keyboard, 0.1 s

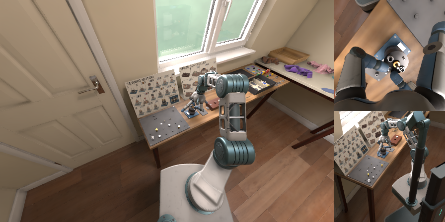R 230 691 614, -7 100 -4, -45 0 89, 12, tips 0 -15 128, 124 0 138, 0 16 127, -124 0 138. Base. Head -1 50. Camera 1496, 0 77 64, 100 0 0

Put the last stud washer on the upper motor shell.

> a3 r8 s1
